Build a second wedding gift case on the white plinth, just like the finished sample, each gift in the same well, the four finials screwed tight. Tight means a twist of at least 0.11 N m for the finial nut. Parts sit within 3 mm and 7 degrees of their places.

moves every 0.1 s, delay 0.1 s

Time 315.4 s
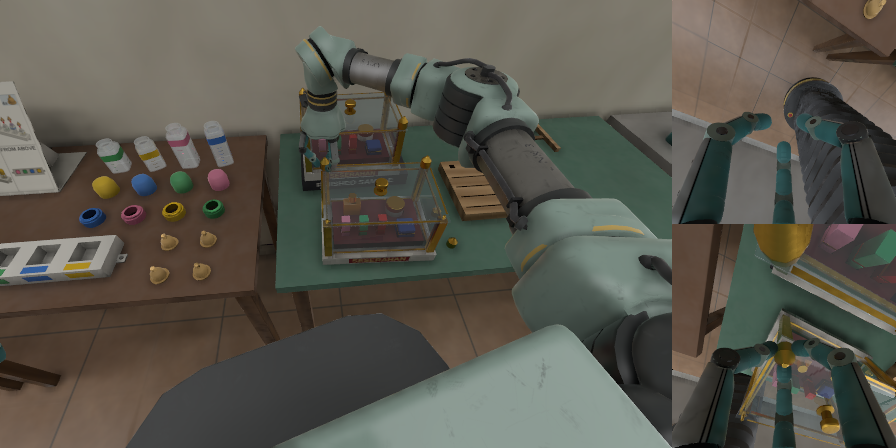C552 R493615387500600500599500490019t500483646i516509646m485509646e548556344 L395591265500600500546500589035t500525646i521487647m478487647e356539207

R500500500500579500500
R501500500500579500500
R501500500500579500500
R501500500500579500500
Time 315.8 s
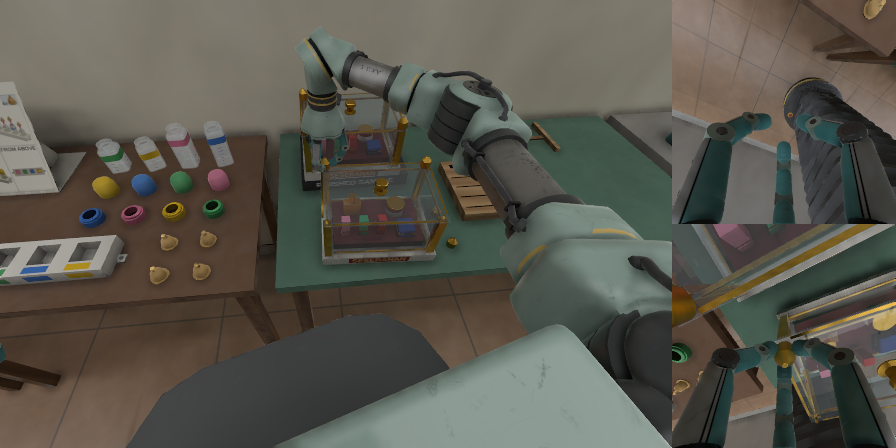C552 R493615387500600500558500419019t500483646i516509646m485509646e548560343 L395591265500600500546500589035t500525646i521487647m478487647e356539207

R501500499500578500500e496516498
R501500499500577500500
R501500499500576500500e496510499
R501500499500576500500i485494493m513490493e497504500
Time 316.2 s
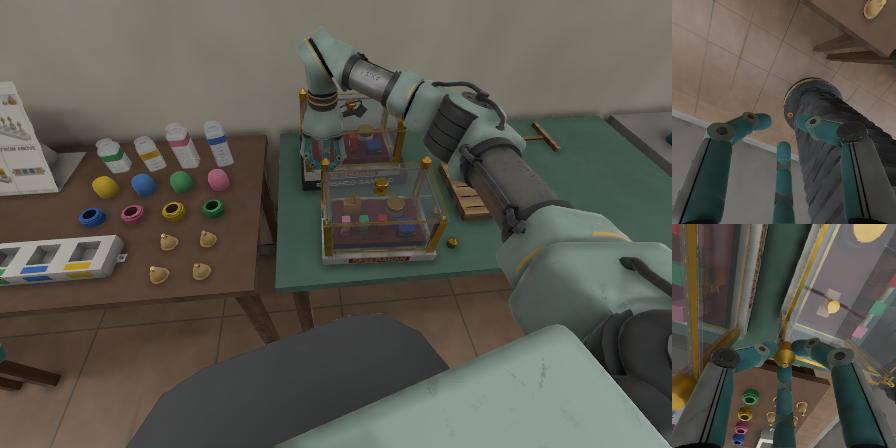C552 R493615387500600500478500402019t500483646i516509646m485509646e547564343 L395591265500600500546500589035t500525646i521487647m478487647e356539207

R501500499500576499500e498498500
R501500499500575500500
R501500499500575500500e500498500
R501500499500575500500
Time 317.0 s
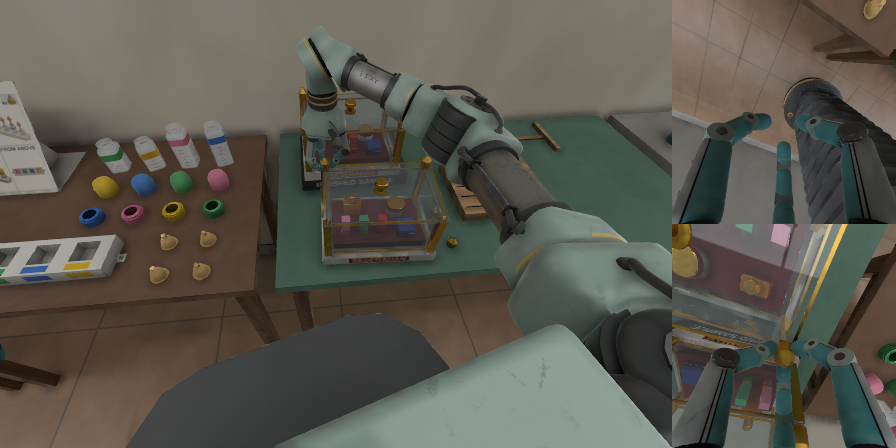C552 R493615387500600500403500525019t500483646i516509646m485508646e547564343 L395590265500600500546500589035t500525646i521487647m478487647e356539207

R501500499500542500500
R501500499500528500500
R501500499500516500500
hold
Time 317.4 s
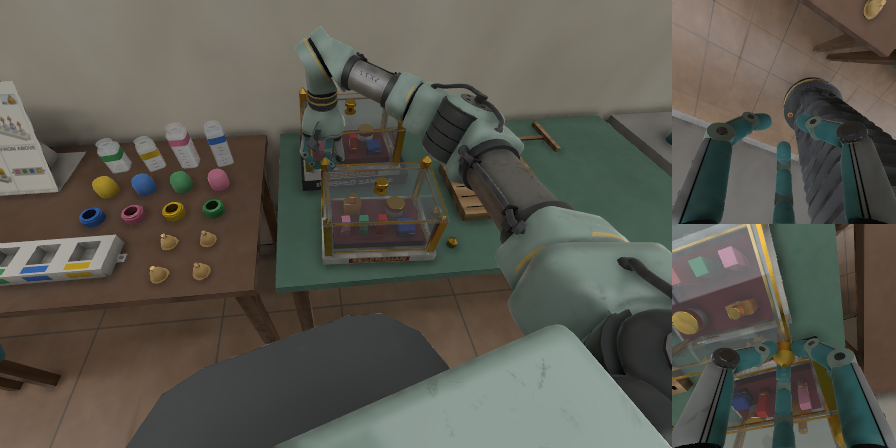C552 R493615387501600500428500569019t500483646i516509646m484508646e547564343 L395590265500600500546500589035t500525646i521487647m478487647e356539207

Ri487492493m514492492
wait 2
Rt500508496i490495495m510494495
Rt500502499i497499499m503498499
Rt500499500i501501500m499500500
Rt500498500i502501500m498501500
Rt500497500i503502500m497502500
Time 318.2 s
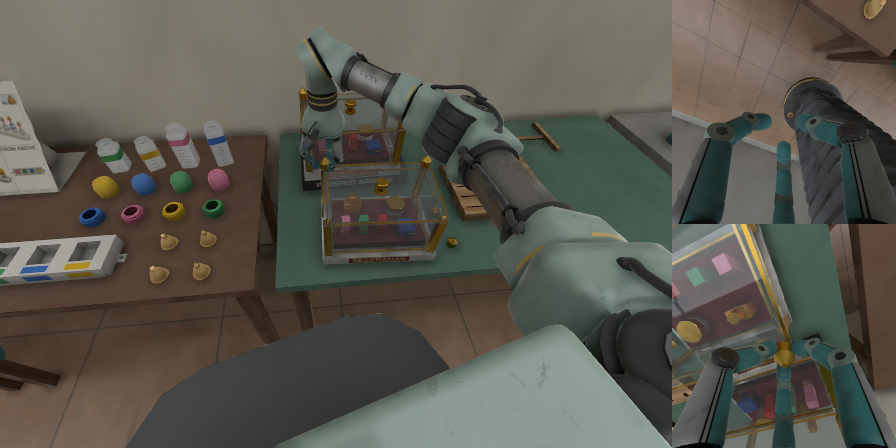C552 R493615387501600500432500574022t500482646i517510646m483509647e547564343 L395590265500600500546500589035t500525646i521487647m478487647e356539207

Rt500495500i504502500m496502500
Rt500495500i504502500m496502500
Ri502501500
R501499499500498500500
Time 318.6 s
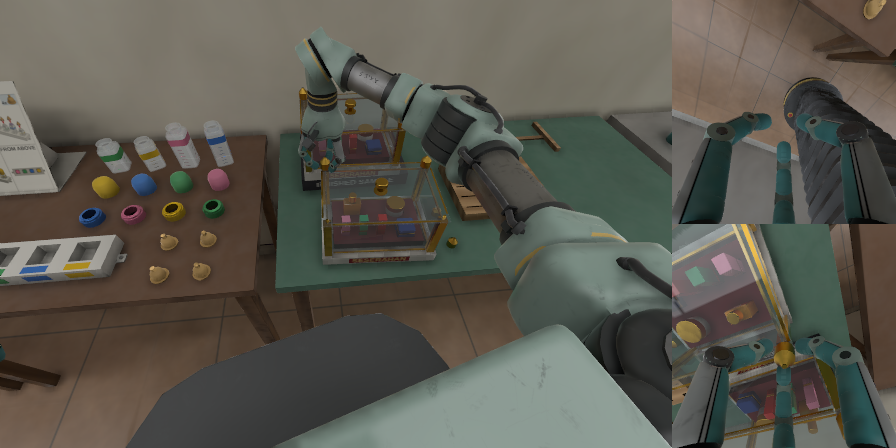C552 R493615387501600500432500574031t500477646i521512646m480511647e547565343 L395590265500600500546500589035t500525646i521487647m478487647e356539207

R501498499500492500500
R501498499500483500500
R501498499500470501500
R501498499500456501500
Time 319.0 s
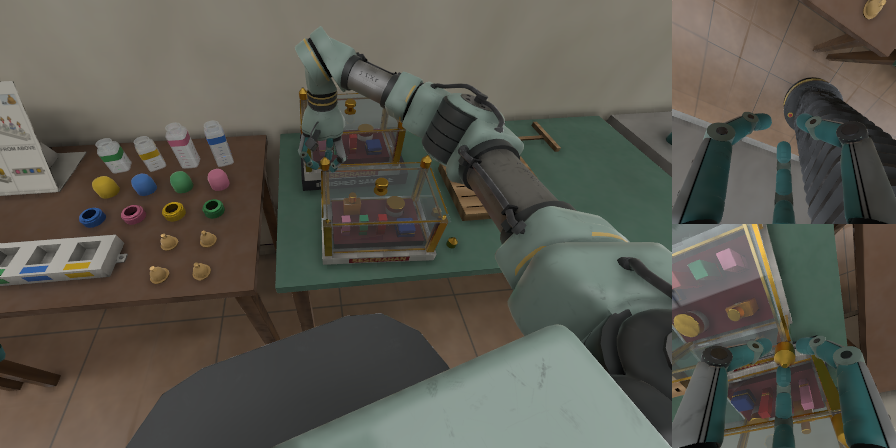C552 R493615387501600500425501566033t500476646i521512646m479512647e547564343 L395590265500600500546500589035t500525646i521487647m478487647e356539207

R500499499500442501500
R500499499500431500500
R500499499500425500500
R501499500500422500500
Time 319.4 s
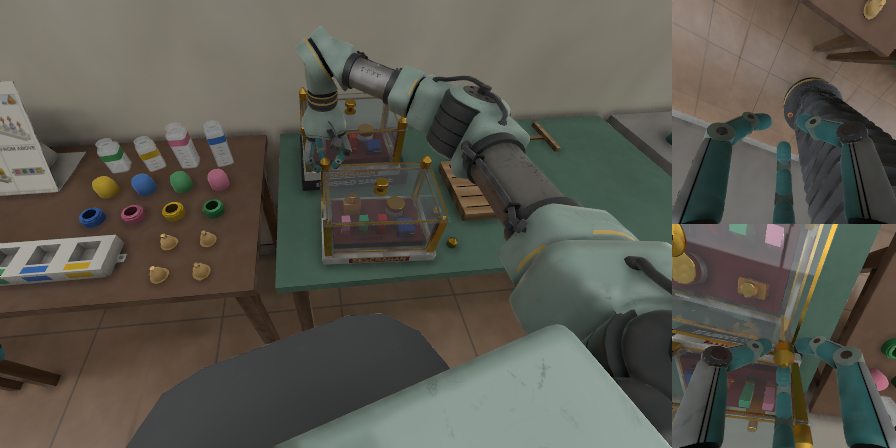C552 R493615387500600500401500511033t500476646i521512646m479512647e548561343 L395590265500600500546500589035t500525646i521487647m478487647e356539207

R501498500500421500500
R501499500500420500500
R501499499500420500500
R501499499500420500500
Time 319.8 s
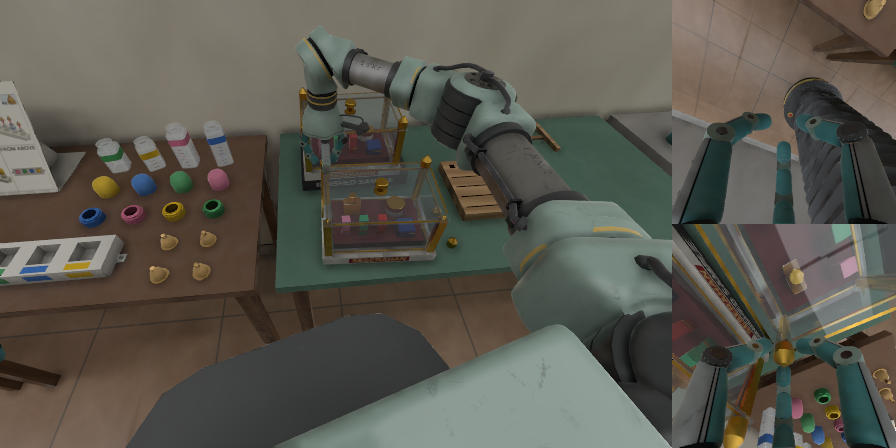C552 R493615387500600500426500433033t500476646i521512646m479512647e548557344 L395590265500600500546500589035t500525646i521487647m478487647e356539207

R501499499500420500500
R501499499500420500500
R500499499500420500500
R500499499500420500500
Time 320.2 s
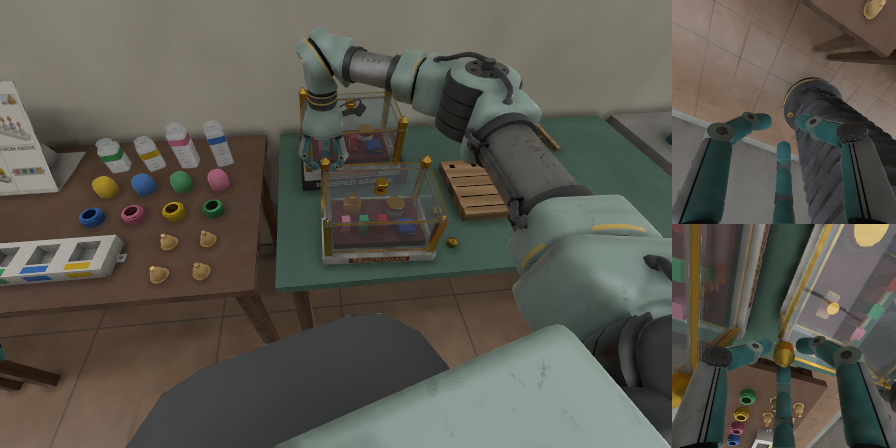C552 R493615387500600500502500400033t500476646i521512646m479512647e548553344 L395590265500600500546500589035t500525646i521487647m478487647e356539207

R500499499500420500500
R501499499500420500500
R501499499500420500500
R501499499499420501500
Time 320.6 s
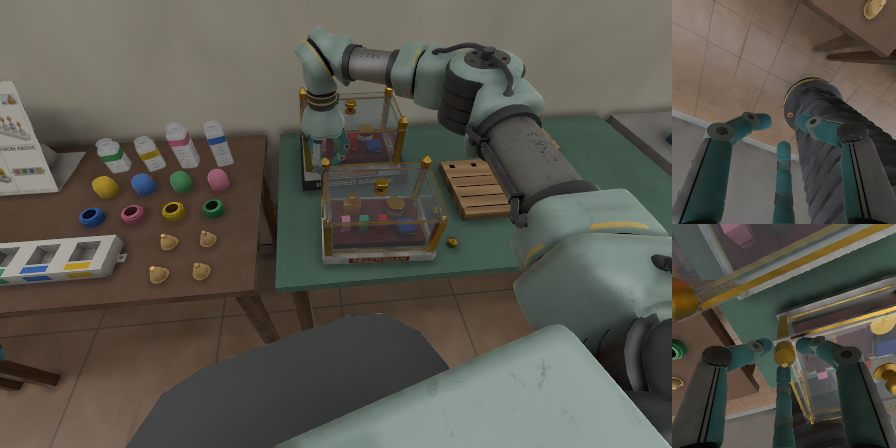C552 R493615387500600500577500436033t500476646i521512646m479512647e548550344 L395590265500600500546500589035t500525646i521487647m478487647e356539207

R500499499499420501500
R501499499500420500500
R500499499500419500500e498496499
R501499499500421500500
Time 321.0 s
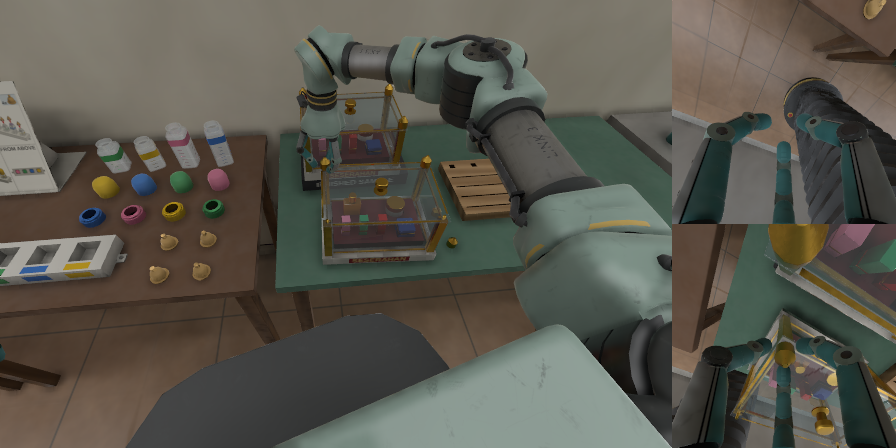C552 R493614387500600500599500517033t500476646i521512646m479512647e547547344 L395590265500600500546500589035t500525646i521487647m478487647e356539207

R501499499500427500500
R501499499500437501500t500504500i496498500m505498500
R501499499500450501500
R501500499500464500500t500504500
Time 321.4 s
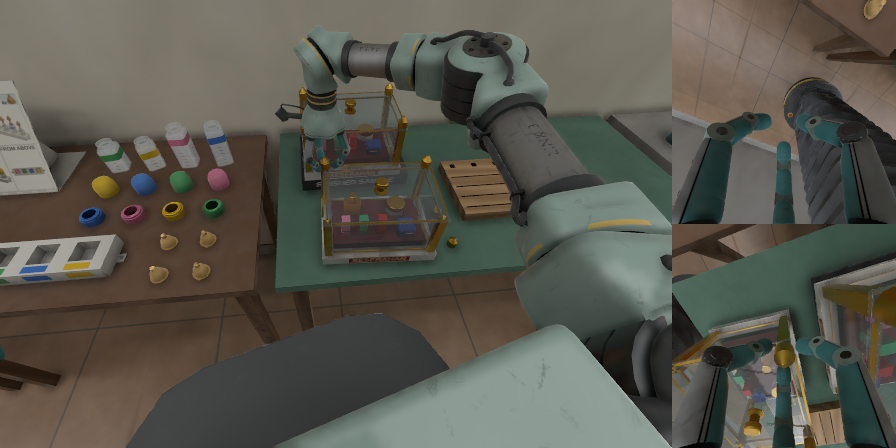C552 R493614387500600500559500580030t500477646i520511646m480511647e547545344 L395590265500600500546500589035t500525646i521487647m478487647e356539207

R501500499500478500500t500504500i496498500m505497500
R500500499500491500500t500504500i496498500
R500499499500504500500t500504500m500500499
R500500499500515500500t500502499i497498498m505498497
